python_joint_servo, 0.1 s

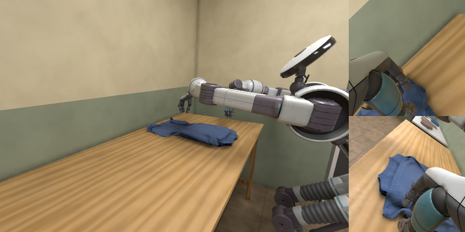R joints 116 73 -70 121 115 -71 -39, 576 -245 134, 0 -1 -100, 9 100 0, 28, tips 22 34 153, 30 82 155, 6 82 155. L joints 132 3 -93 61 65 -70 51, 954 -176 131, 1 7 -100, -98 18 0, 28, tips 21 -34 153, 30 -82 155, 6 -82 155. Torso joints 283. Base. Camera 205 1107 454, 54 -80 -24, -83 -56 0
right.servo_j([2.030, 1.274, -1.221, 2.116, 2.014, -1.243, -0.675])
right.gripper.move(0.028)
right.move_thumb(0.022, 0.034, 0.153)
right.move_index(0.030, 0.082, 0.155)
right.move_middle(0.006, 0.082, 0.155)
left.servo_j([2.309, 0.059, -1.615, 1.069, 1.142, -1.215, 0.898])
left.gripper.move(0.028)
left.move_thumb(0.021, -0.034, 0.153)
left.move_index(0.030, -0.082, 0.155)
left.move_middle(0.006, -0.082, 0.155)
torso.move(0.283)
base.move(0.000, 0.000, 0.000)

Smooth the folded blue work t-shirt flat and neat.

right.servo_j([2.006, 1.270, -1.235, 2.144, 1.991, -1.204, -0.679])
right.move_thumb(0.022, 0.033, 0.153)
left.servo_j([2.301, -0.007, -1.650, 0.975, 1.122, -1.223, 0.908])
left.move_thumb(0.022, -0.034, 0.153)
left.move_index(0.030, -0.081, 0.155)
left.move_middle(0.006, -0.082, 0.154)
torso.move(0.282)
